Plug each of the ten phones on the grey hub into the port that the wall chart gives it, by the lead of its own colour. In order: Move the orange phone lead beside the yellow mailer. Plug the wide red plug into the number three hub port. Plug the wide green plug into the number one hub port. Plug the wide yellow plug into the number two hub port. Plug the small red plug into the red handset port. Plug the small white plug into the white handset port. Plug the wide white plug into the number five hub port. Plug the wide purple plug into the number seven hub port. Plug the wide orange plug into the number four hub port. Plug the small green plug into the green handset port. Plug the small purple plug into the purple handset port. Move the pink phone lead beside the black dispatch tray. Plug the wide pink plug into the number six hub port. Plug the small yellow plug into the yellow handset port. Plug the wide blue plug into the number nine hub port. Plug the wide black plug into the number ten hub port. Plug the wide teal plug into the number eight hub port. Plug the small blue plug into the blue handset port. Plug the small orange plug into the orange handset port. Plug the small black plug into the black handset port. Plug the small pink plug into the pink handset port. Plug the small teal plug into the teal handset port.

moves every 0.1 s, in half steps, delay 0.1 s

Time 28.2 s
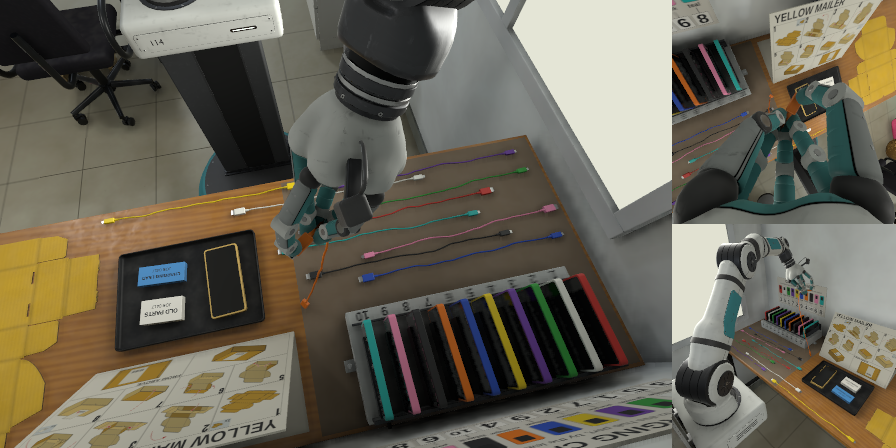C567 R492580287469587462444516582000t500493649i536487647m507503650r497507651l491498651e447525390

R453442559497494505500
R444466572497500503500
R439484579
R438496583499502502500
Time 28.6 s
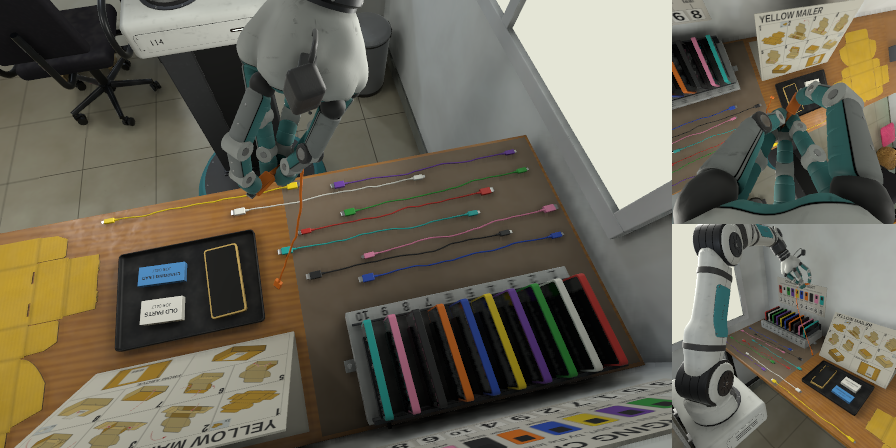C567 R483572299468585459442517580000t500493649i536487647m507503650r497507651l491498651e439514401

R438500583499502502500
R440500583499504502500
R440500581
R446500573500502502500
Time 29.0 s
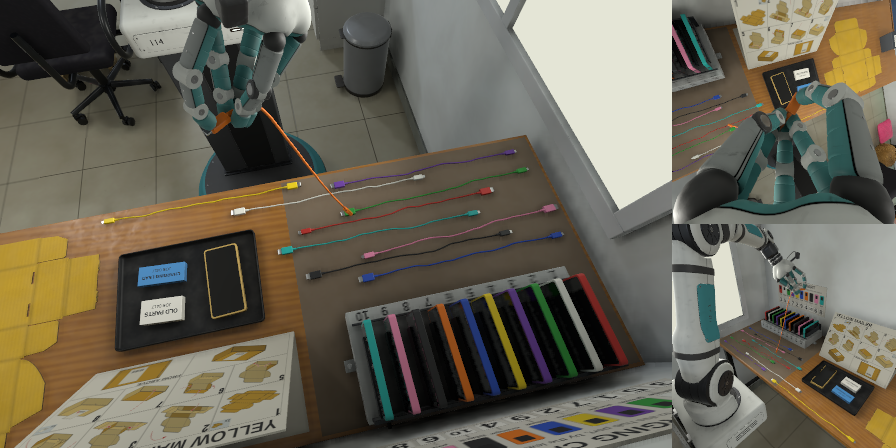C567 R469572319466584458443517580000t500493649i536487647m507503650r497507651l491498651e423504421

R453500561500502502500
R465500544
R478500528
R489500513
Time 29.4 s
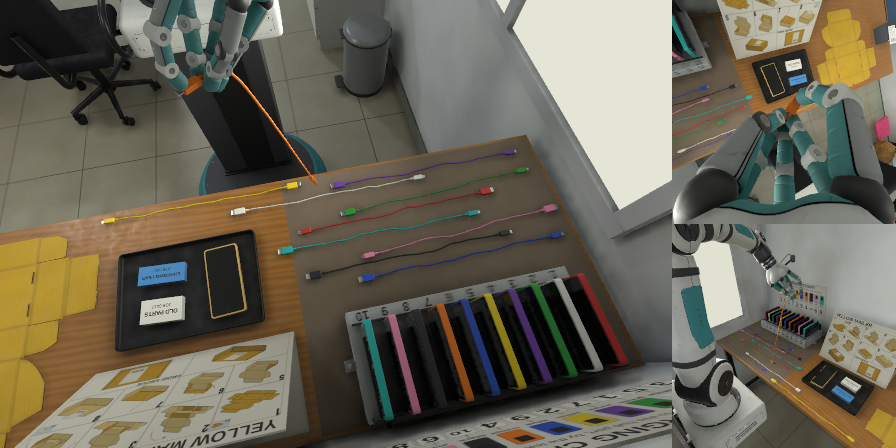C567 R461573329465584458443517580000t500493649i536487647m507503650r497507651l491498651e415502430

hold
hold
hold
hold
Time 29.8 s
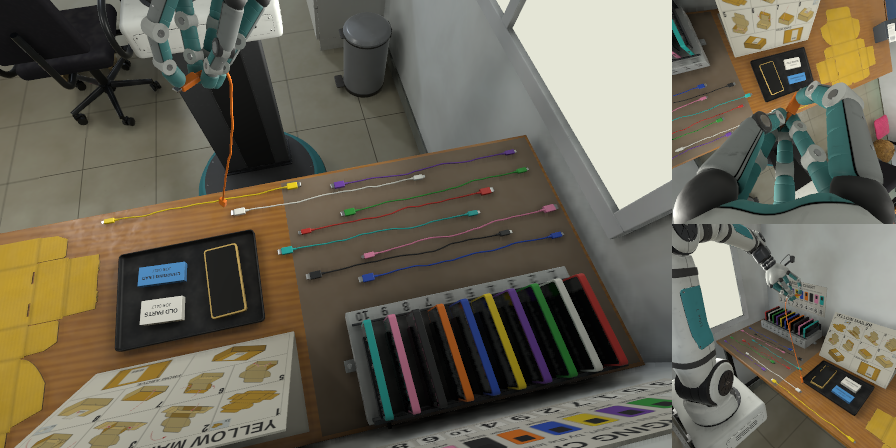C567 R461573329465584458443517581000t500493649i536487647m507503650r497507651l491498651e415502430

hold
hold
hold
hold
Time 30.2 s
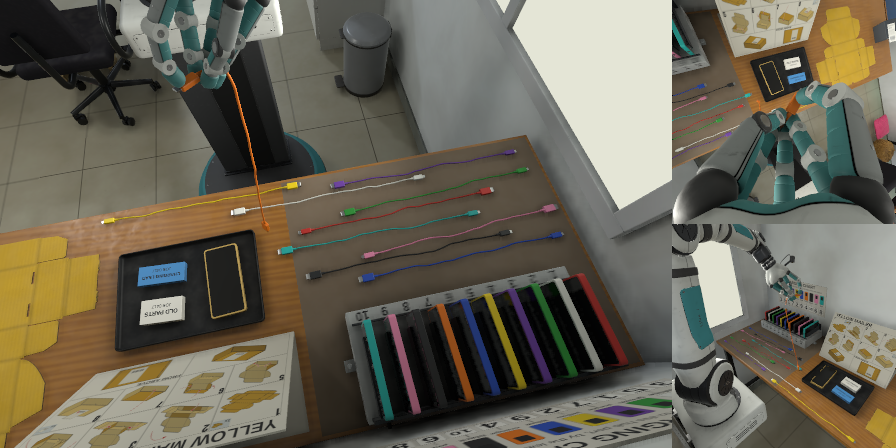C567 R461573329465584458443517581000t500493649i536487647m507503650r497507651l491498651e415502430

hold
hold
hold
hold
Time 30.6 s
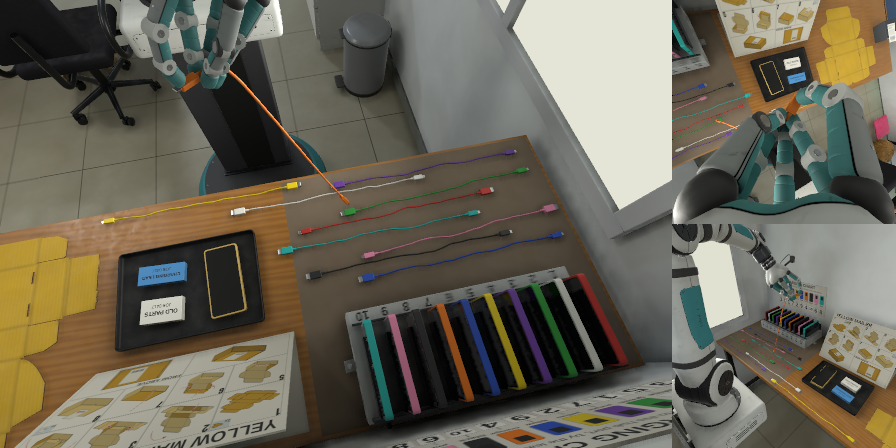C567 R461573329465584458443517581000t500493649i536487647m507503650r497507651l491498651e415502430

hold
hold
hold
hold
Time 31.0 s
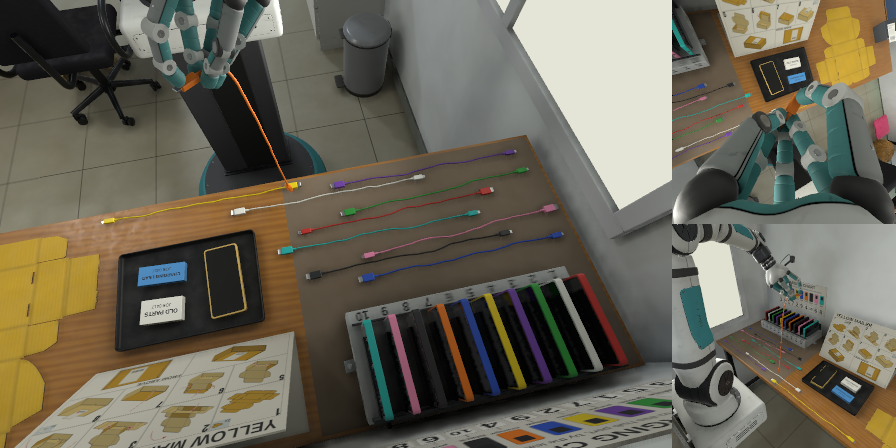C567 R461573329465584458443517581000t500493649i536487647m507503650r497507651l491498651e415502430

hold
hold
hold
hold
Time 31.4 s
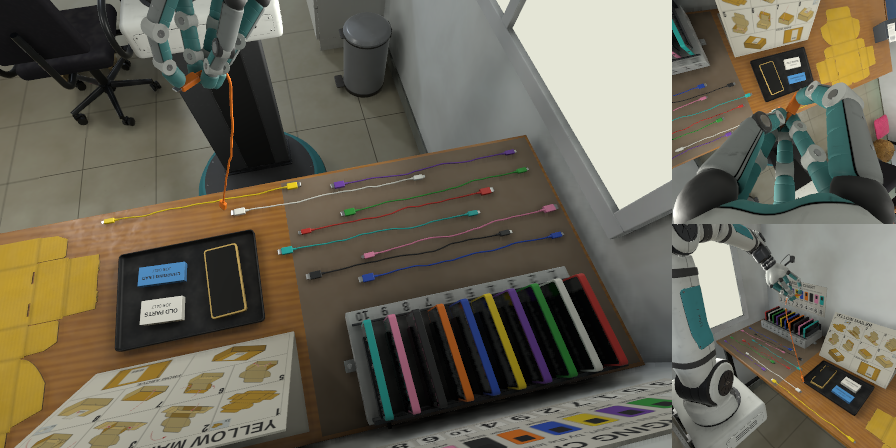C567 R461573329465584458443517581000t500493649i536487647m507503650r497507651l491498651e415502430

hold
hold
hold
hold
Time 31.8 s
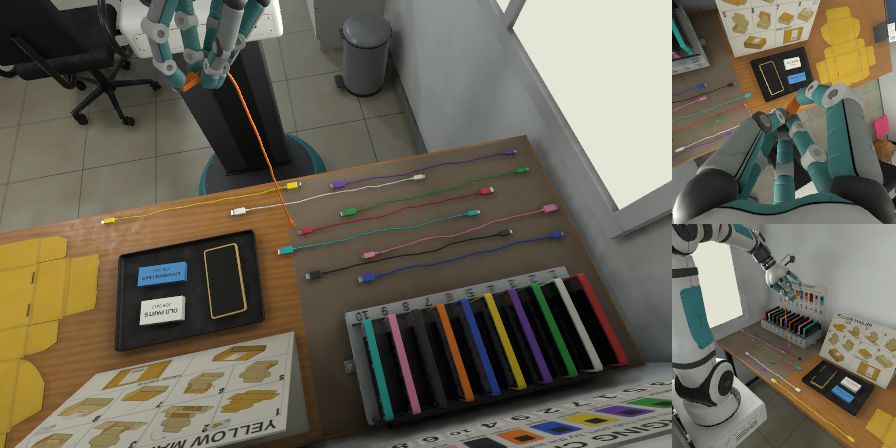C567 R461573329465584458443517581000t500493649i536487647m507503650r497507651l491498651e415502430

hold
hold
hold
hold
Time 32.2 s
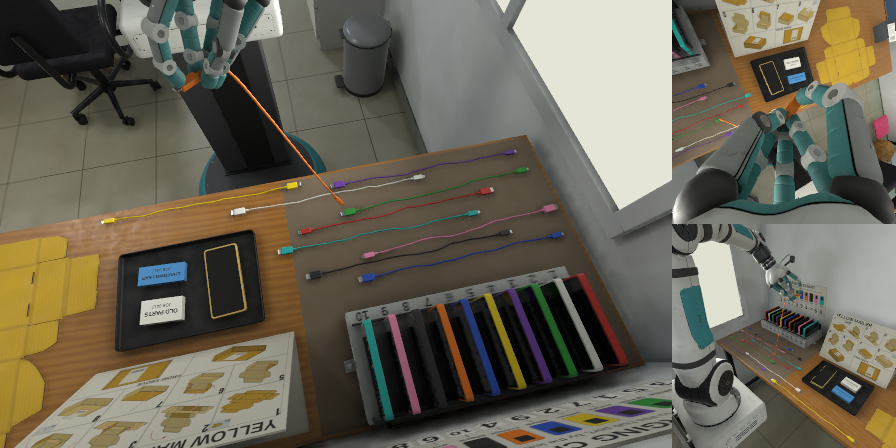C567 R461573329465584458443517581000t500493649i536487647m507503650r497507651l491498651e415502430

hold
hold
hold
hold
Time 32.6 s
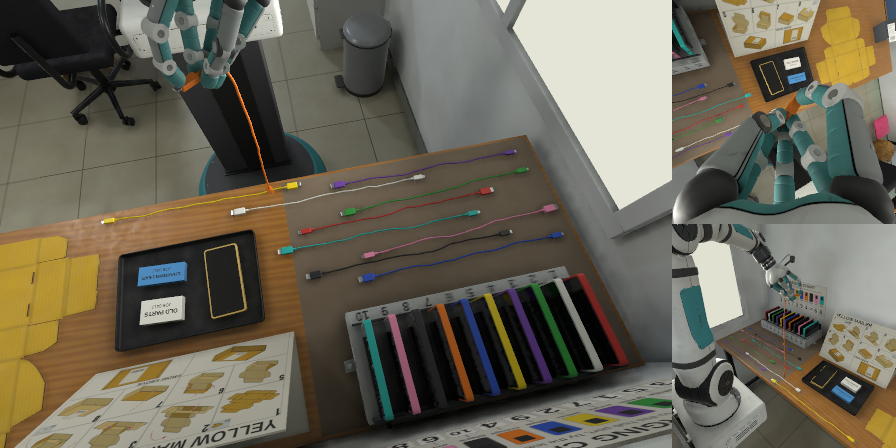C567 R461573329465584458443517581000t500493649i536487647m507503650r497507651l491498651e415502430

hold
hold
hold
hold
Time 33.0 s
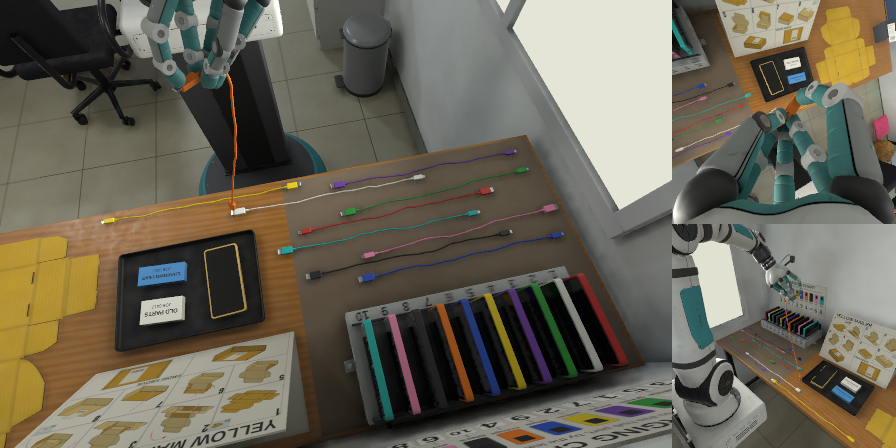C567 R461573329465584458443517581000t500493649i536487647m507503650r497507651l491498651e415502430

hold
hold
hold
hold
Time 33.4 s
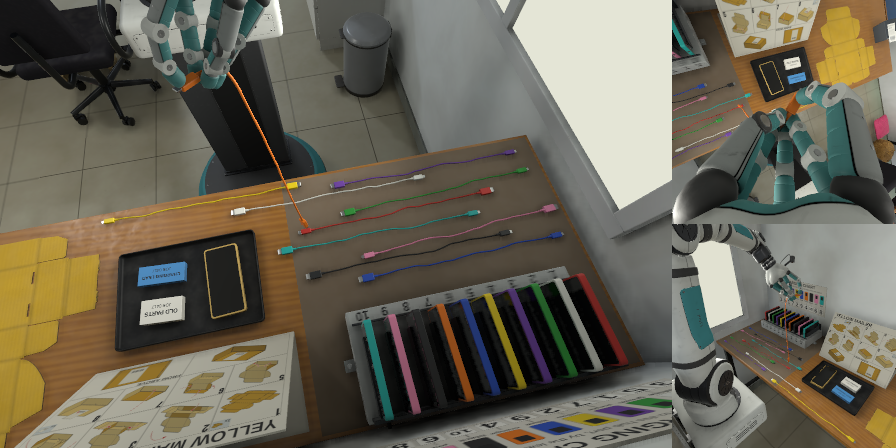C567 R461573329465584458443517581000t500493649i536487647m507503650r497507651l491498651e415502430

hold
hold
hold
hold
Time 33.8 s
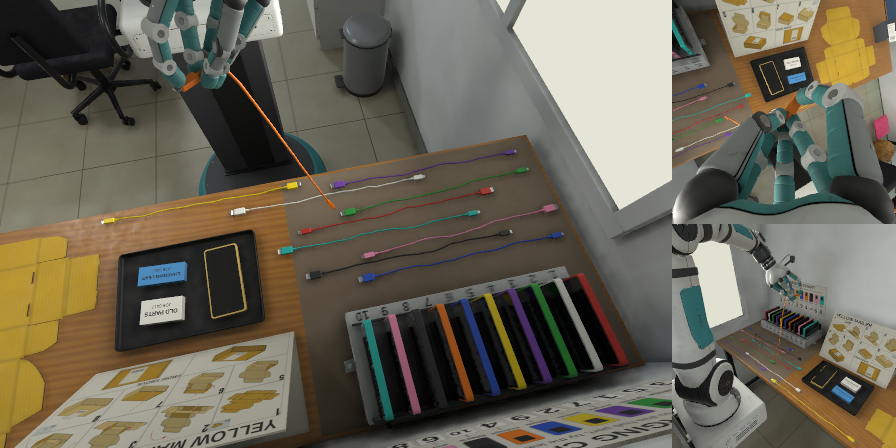C567 R461573329465584458443517581000t500493649i536487647m507503650r497507651l491498651e415502430

hold
hold
hold
hold
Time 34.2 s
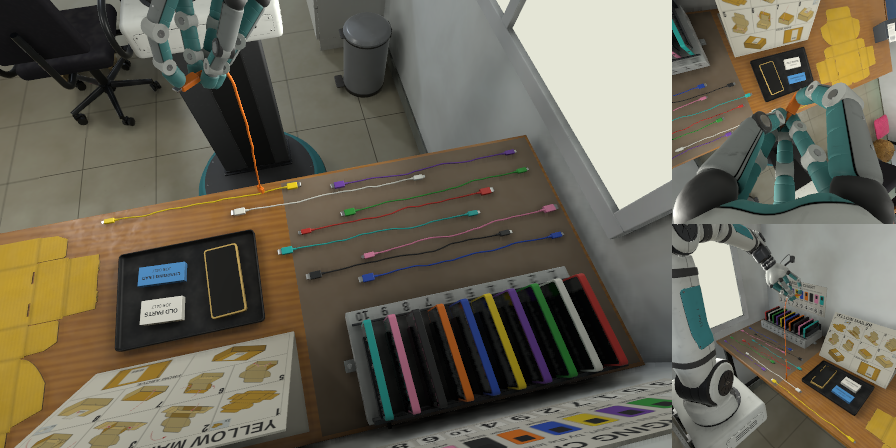C567 R461573329465584458443517581000t500493649i536487647m507503650r497507651l491498651e415502430

hold
hold
hold
hold
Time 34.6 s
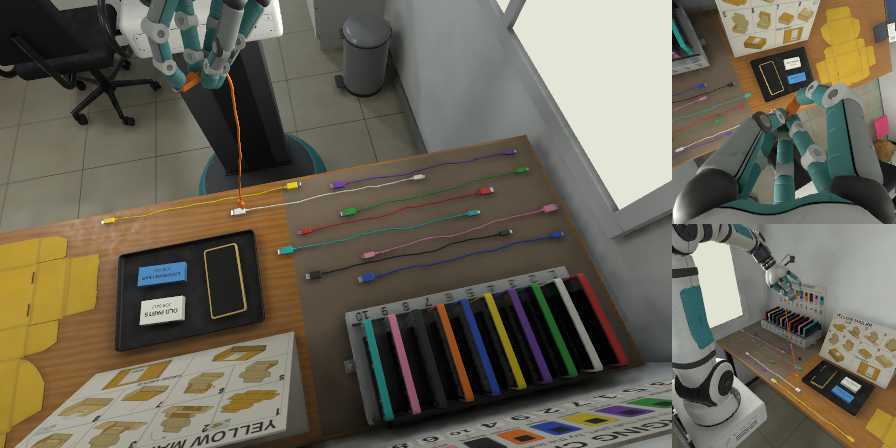C567 R461573329465584458443517581000t500493649i536487647m507503650r497507651l491498651e415502430

hold
hold
hold
hold
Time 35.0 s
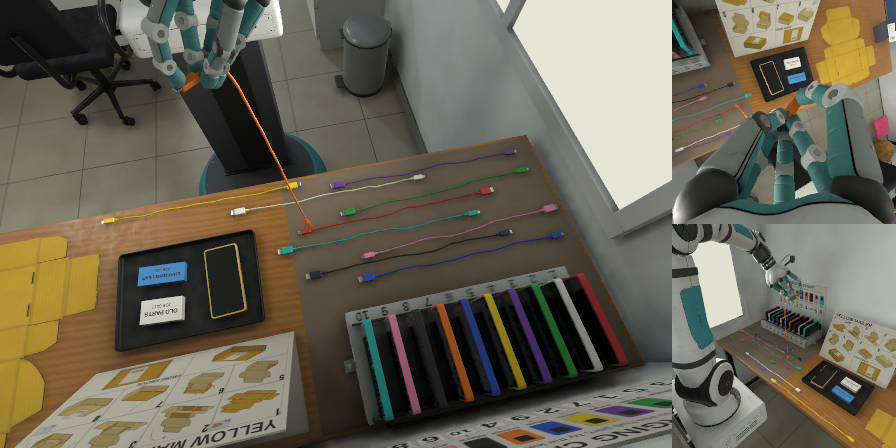C567 R461573329465584458443517581000t500493649i536487647m507503650r497507651l491498651e415502430

hold
hold
hold
hold
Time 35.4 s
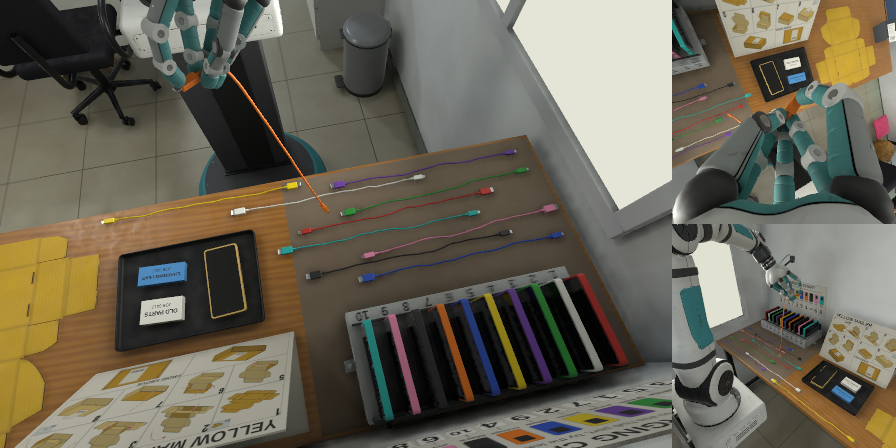C567 R461573329465584458443517581000t500493649i536487647m507503650r497507651l491498651e415502430

hold
hold
hold
hold
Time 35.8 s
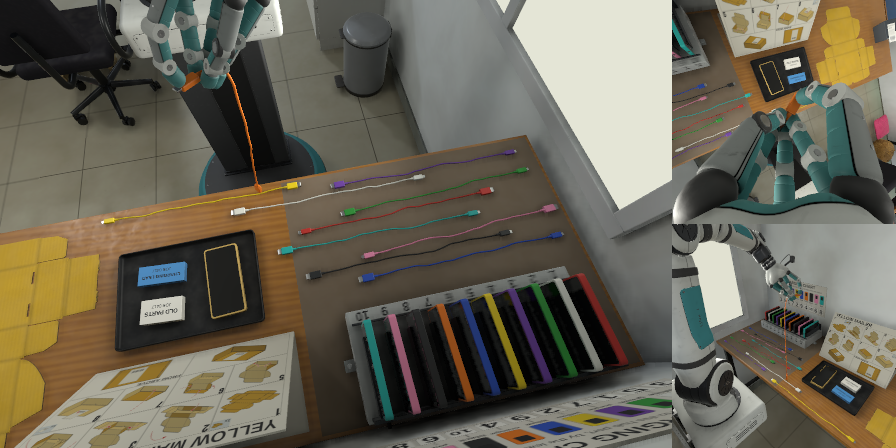C567 R461573329465584458443517581000t500493649i536487647m507503650r497507651l491498651e415502430

hold
hold
hold
hold
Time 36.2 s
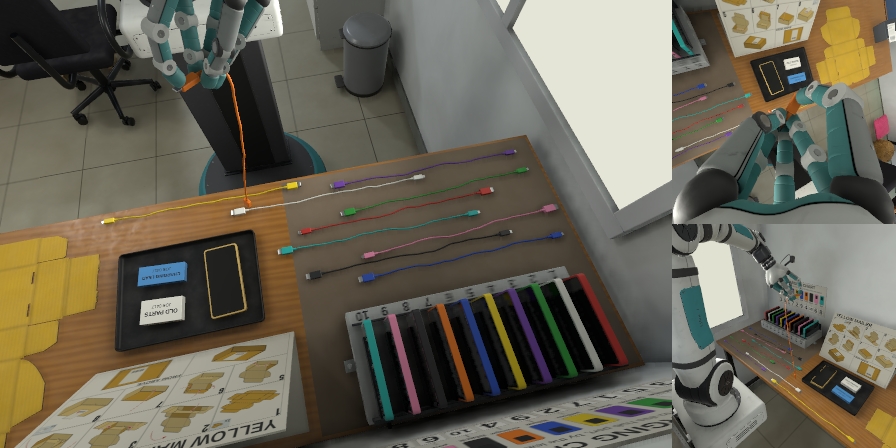C567 R461573329465584458443517581000t500493649i536487647m507503650r497507651l491498651e415502430

hold
hold
hold
hold
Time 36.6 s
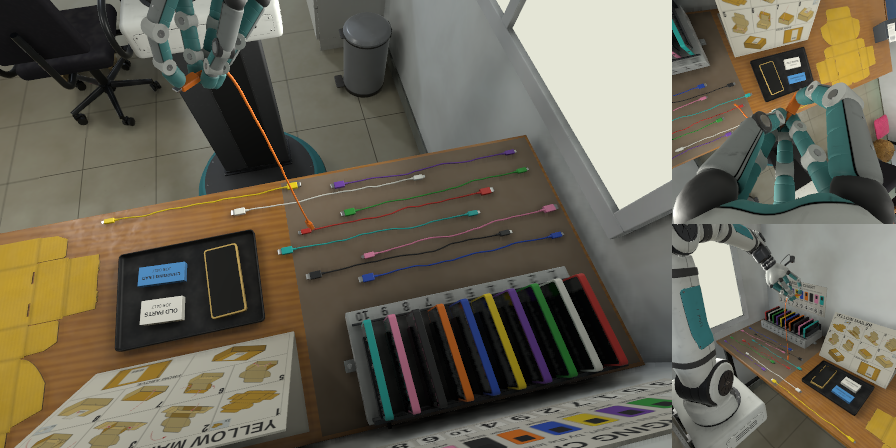C567 R461573329465584458443517581000t500493649i536487647m507503650r497507651l491498651e415502430

hold
hold
hold
hold
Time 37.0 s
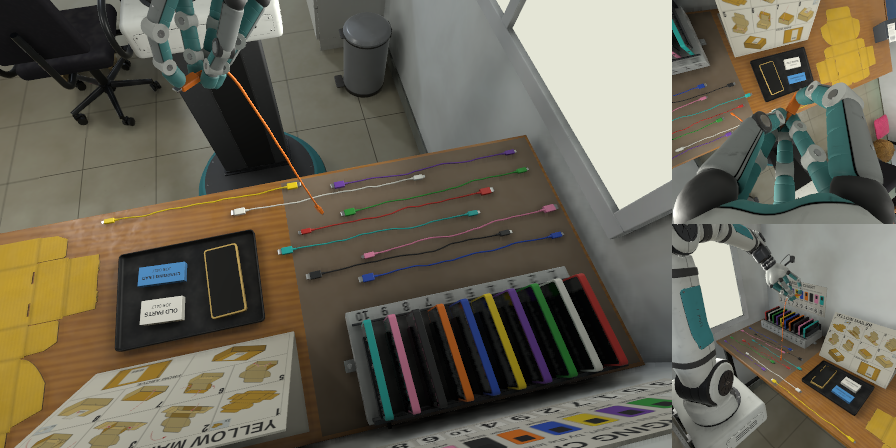C567 R461573329465584458443517581000t500493649i536487647m507503650r497507651l491498651e415502430

hold
hold
hold
hold
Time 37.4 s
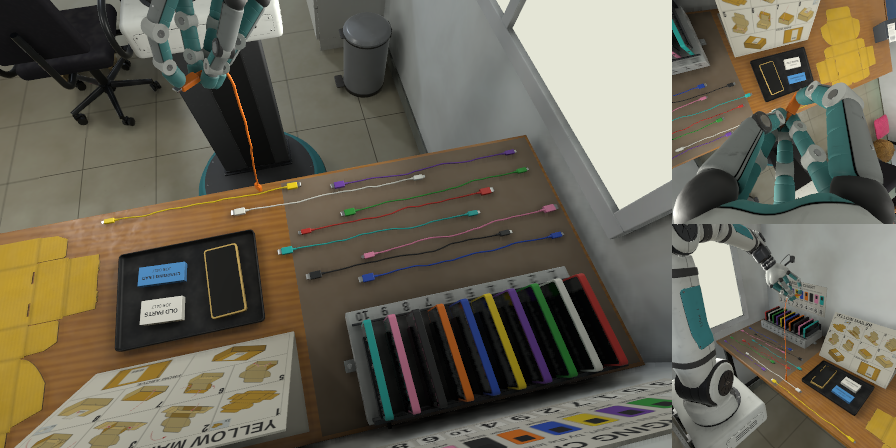C567 R461573329465584458443517581000t500493649i536487647m507503650r497507651l491498651e415502430

hold
hold
hold
hold
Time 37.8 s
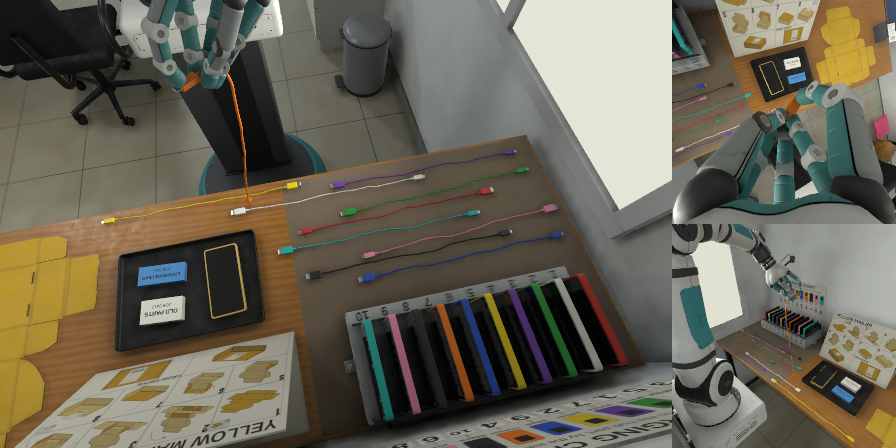C567 R461573329465584458443517581000t500493649i536487647m507503650r497507651l491498651e415502430

hold
hold
hold
R501506506
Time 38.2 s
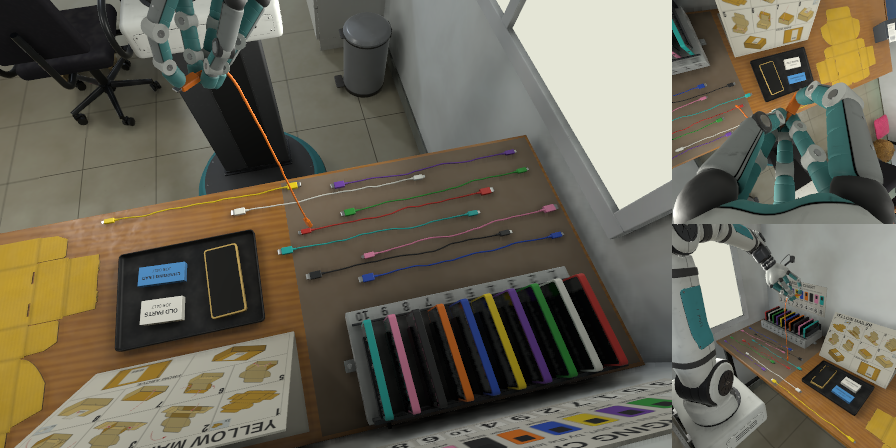C567 R461573329465584458443517581000t500493649i536487647m507503650r497507651l491498651e415502430

R507514511
R509518510
R509518510
R509518510
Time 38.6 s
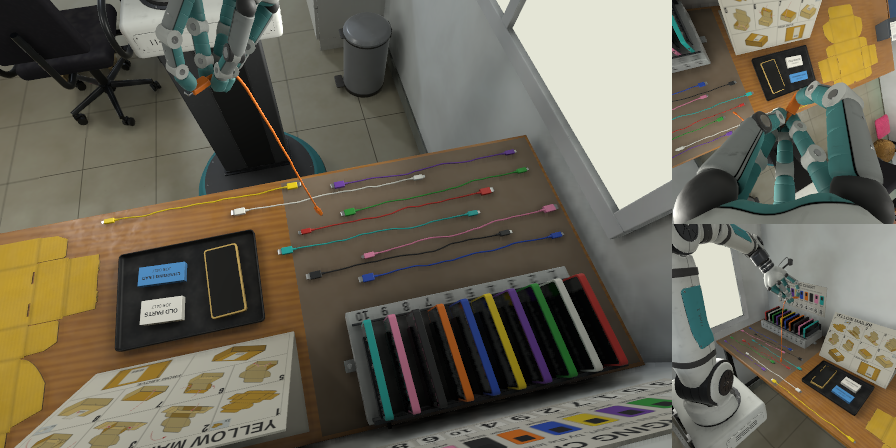C567 R463576331465584458443517581000t500493649i536487647m507503650r497507651l491498651e416502429

R506518509
R504514507
R501510504
R499506502
